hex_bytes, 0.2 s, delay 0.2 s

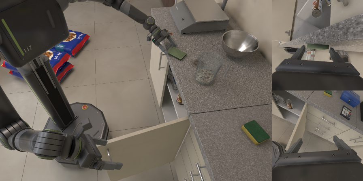R -86 640 234, 69 71 14, 51 -35 -78, 110. L 217 785 952, 66 50 -56, 65 0 76, 86. Camera 1175, 0 79 62, 100 0 0

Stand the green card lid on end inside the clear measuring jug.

80080080080080080000080280B7FD800800800464
